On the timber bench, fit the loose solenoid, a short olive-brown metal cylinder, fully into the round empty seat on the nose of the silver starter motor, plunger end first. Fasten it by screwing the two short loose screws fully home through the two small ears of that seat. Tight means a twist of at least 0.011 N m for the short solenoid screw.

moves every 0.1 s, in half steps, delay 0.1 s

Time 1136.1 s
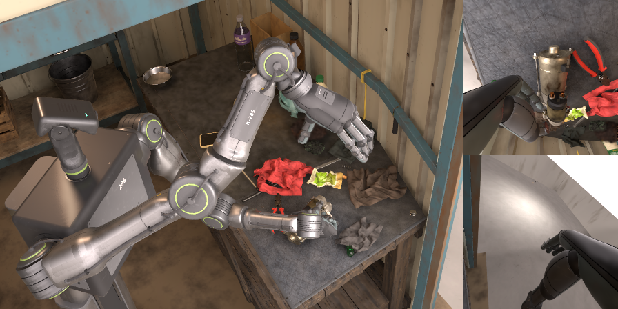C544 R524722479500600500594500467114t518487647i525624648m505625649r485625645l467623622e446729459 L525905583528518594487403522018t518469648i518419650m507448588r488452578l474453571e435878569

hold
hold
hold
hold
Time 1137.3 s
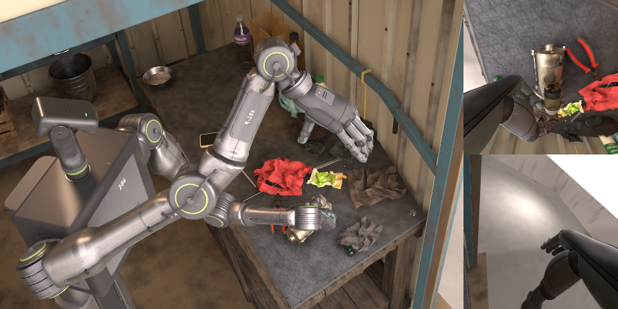C544 R523722479500600500594500467114t518487647i525624648m505625649r485625645l467623622e446729459 L523899586528518594487403522018t518469648i518419650m507448588r488452578l474453571e434878572

L505518493
L508518487i500499500
L506516489
L501518494i499495500
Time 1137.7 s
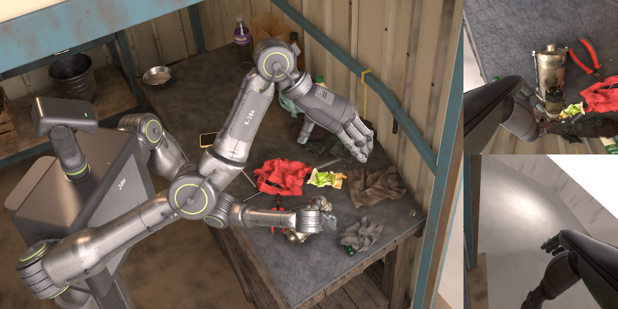C544 R523722478500600500594500467114t518487647i525624648m505625649r485625645l467623622e446729459 L525902584528518594487403522016t518469648i518423649m507448588r488452578l474453571e435878570

L496520501i499495500
L489520508i499495500
L486516510
L486514510i500499500
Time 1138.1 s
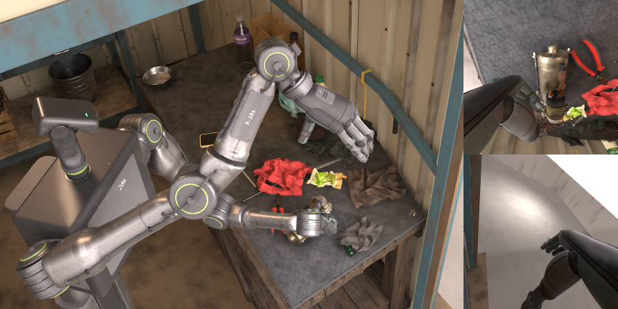C544 R524722479500600500594500467114t518487647i525624648m505625649r485625645l467623622e446729459 L524905585528518594487403522019t518469648i517417649m507448588r488452578l474453571e433879570

L493510503i500502500
L503506494
L513492484
L515476478i500501500
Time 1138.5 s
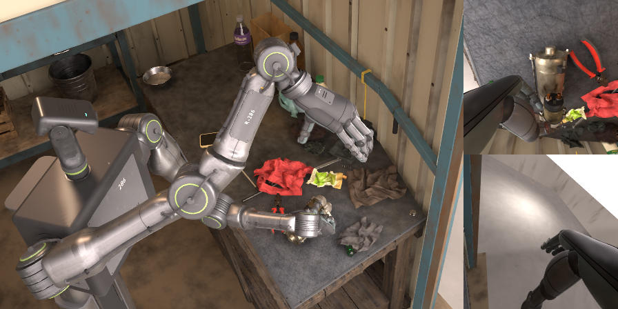C544 R523722479500600500594500467114t518487647i525624648m505625649r485625645l467623622e446729459 L524907585528518594487403522018t518469648i518418649m507448588r488452578l474453571e433879570

L513462482
L506454489
L496456501
L486462512
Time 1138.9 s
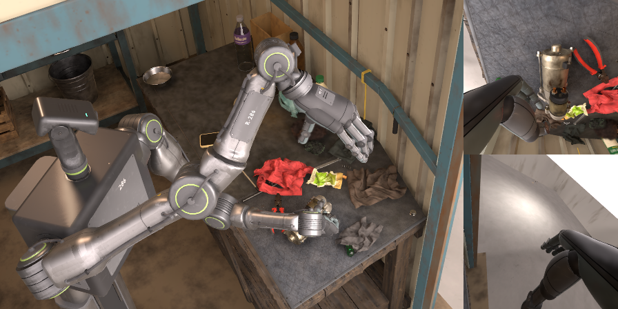C544 R524722479500600500594500467114t518487647i525624648m505625649r485625645l467623622e446729459 L526901583528518594487403522018t518469648i518419649m507448588r488452578l474453571e436878569

L481476517
L481492519
L488508510
L496516501
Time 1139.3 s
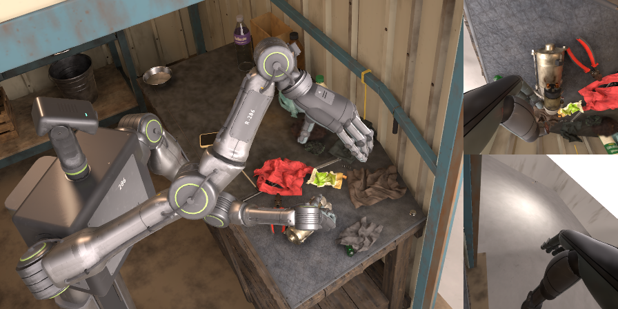C544 R523722479500600500594500467114t518487647i525624648m505625649r485625645l467623622e446729459 L523899586528518594487403522018t518469648i518419649m507448588r488452578l474453571e434878572

L503518490
L508516487
L506516489
L503518494i499494501
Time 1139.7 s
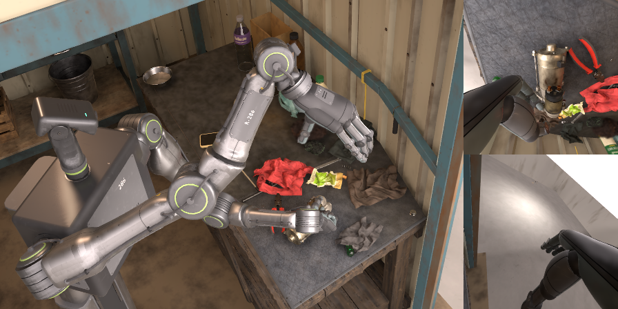C544 R523722478500600500594500467114t518487647i525624648m505625649r485625645l467623622e446729459 L525902584528518594487403522016t518469648i518422648m507448588r488452578l474453571e435878570

L496520501i499495501
L489520506
L486518510i500498501
L486514510i500500501
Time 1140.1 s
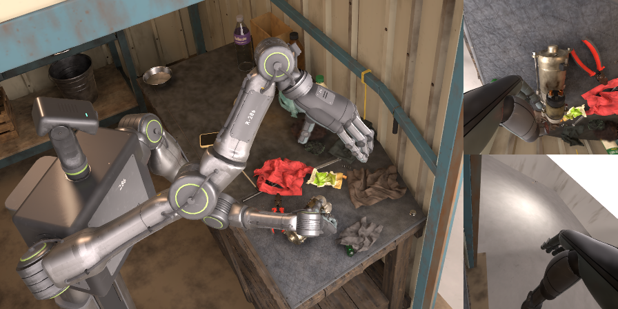C544 R524722479500600500594500467114t518487647i525624648m505625649r485625645l467623622e446729459 L524905585528518594487403522019t518469648i518418650m507448588r488452578l474453571e434879570

L493510503i500502500
L503504494
L511492483
L515478480
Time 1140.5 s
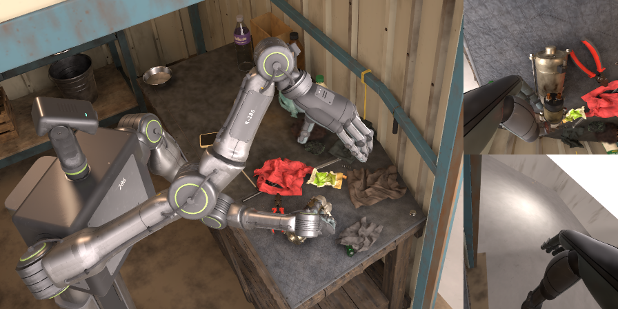C544 R523722479500600500594500467114t518487647i525624648m505625649r485625645l467623622e446729459 L524907585528518594487403522018t518469648i518419650m507448588r488452578l474453571e433879570

L513464482
L508454489
L496454501
L486462512
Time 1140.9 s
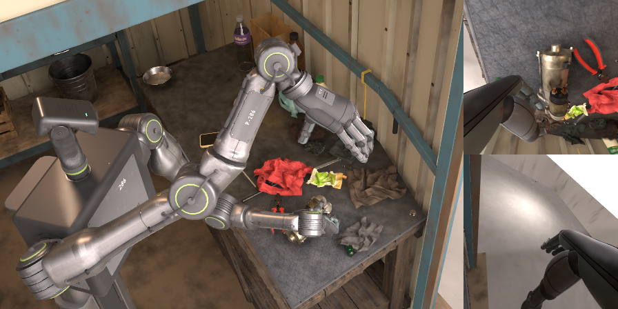C544 R524722479500600500594500467114t518487647i525624648m505625649r485625645l467623622e446729459 L526901583528518594487403522018t518469648i518419650m507448588r488452578l474453571e436878569

L481476517
L481492517
L488506510
L496516501
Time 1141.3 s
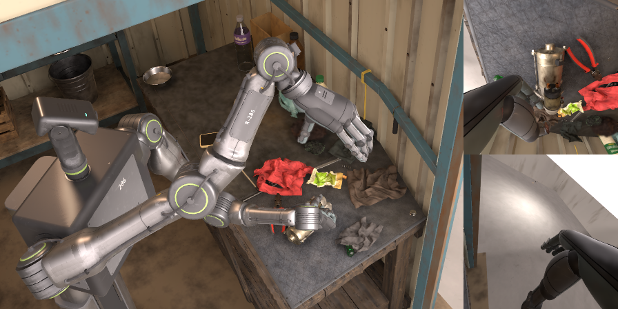C544 R523722479500600500594500467114t518487647i525624648m505625649r485625645l467623622e446729459 L523899586528518594487403522018t518469648i518419650m507448588r488452578l474453571e434878572

L503518492
L508516487
L506516489i499496500
L503518492i499493501
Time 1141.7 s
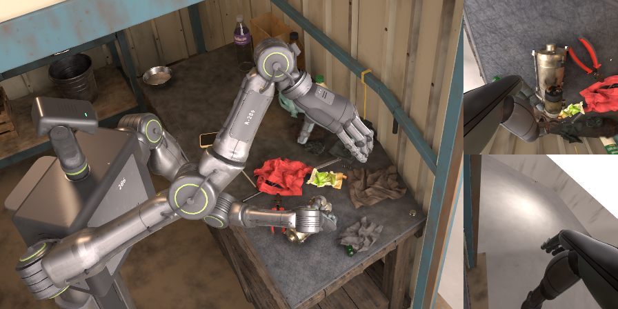C544 R523722479500600500594500467114t518487647i525624648m505625649r485625645l467623622e446729459 L525902584528518594487403522016t518469648i518423649m507448588r488452578l474453571e435878570

L496520501
L489520506i500495501
L486518510
L486514510
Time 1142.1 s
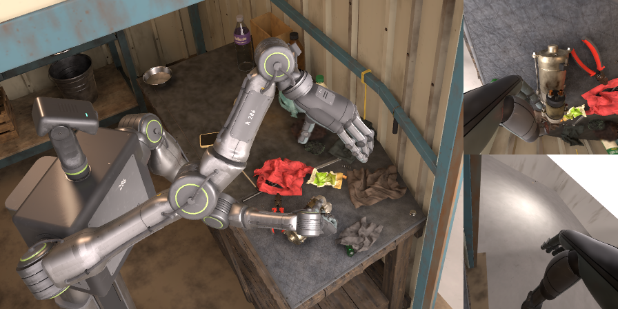C544 R524722479500600500594500467114t518487647i525624648m505625649r485625645l467623622e446729459 L524905585528518594487403522019t518469648i518417650m507448588r488452578l474453571e434879570

L493510503i500501499
L503504494i500502499
L511492483i500502500
L515478480
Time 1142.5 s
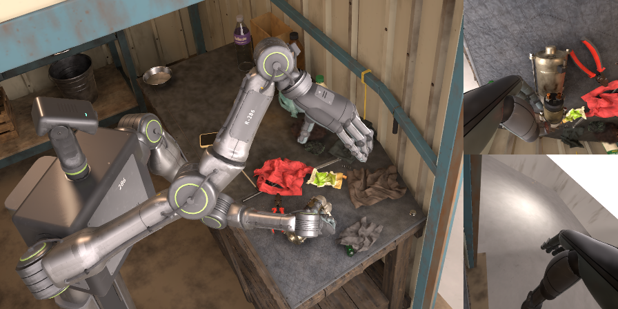C544 R523722479500600500594500467114t518487647i525624648m505625649r485625645l467623622e446729459 L524907585528518594487403522018t518469648i518419649m507448588r488452578l474453571e434879570

L513464482
L508454489
L496454501
L486462512
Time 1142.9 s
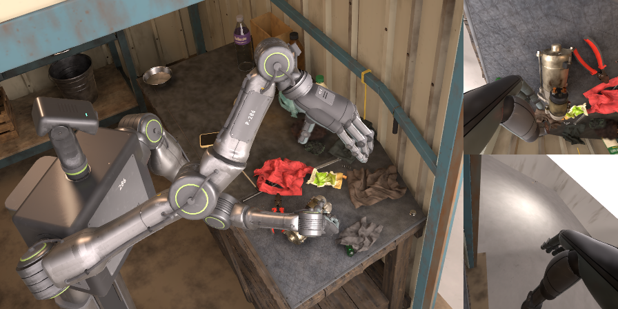C544 R524722479500600500594500467114t518487647i525624648m505625649r485625645l467623622e446729459 L526901583528518594487403522018t518469648i518419650m507448588r488452578l474453571e436878569

L481476517
L481492517
L488506510
L496516501
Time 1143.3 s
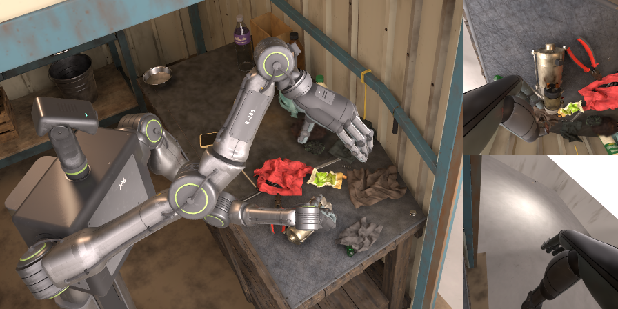C544 R523722479500600500594500467114t518487647i525624648m505625649r485625645l467623622e446729459 L523899586528518594487403522018t518469648i518419650m507448588r488452578l474453571e435878572

L503518492
L508516487
L506516489
L501518492i499493501
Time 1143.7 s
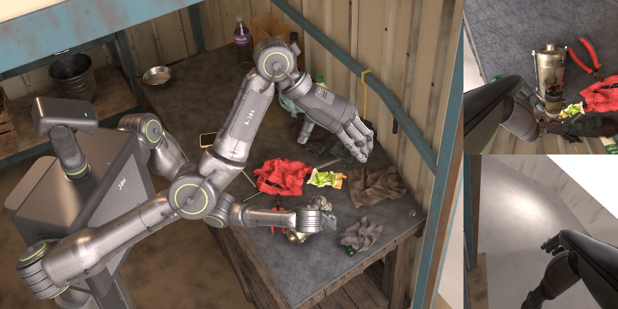C544 R523722479500600500594500467114t518487647i525624648m505625649r485625645l467623622e446729459 L525901584528518594487403522016t518469648i519423649m507448588r488452578l474453571e435878570

L496520501i499494501
L489520506i499495500
L486518512i499497500
L486514510
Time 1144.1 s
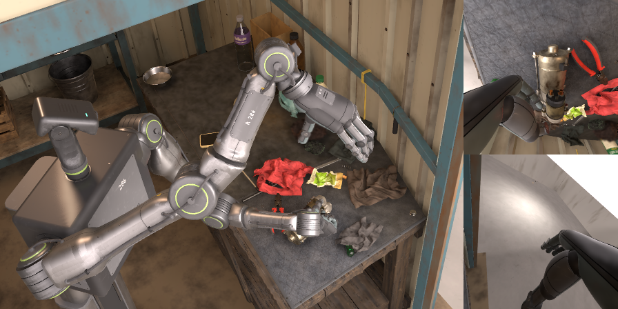C544 R524722479500600500594500467114t518487647i525624648m505625649r485625645l467623622e446729459 L524905585528518594487403522019t518469648i518417649m507448588r488452578l474453571e434879571

L493510503i500501500
L503504494i500502500
L513492484
L515480480
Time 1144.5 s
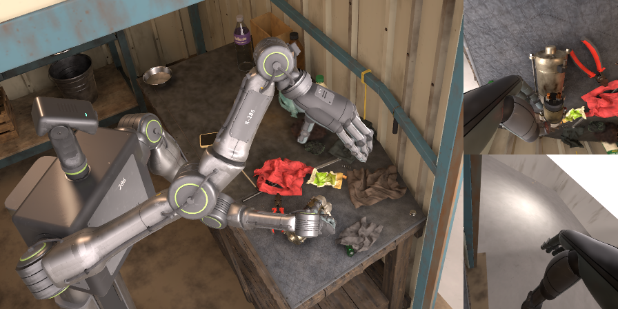C544 R523722479500600500594500467114t518487647i525624648m505625649r485625645l467623622e446729459 L524907585528518594487403522018t518469648i518418649m507448588r488452578l474453571e434879570

L513480484i500501500
hold
L501492496
hold
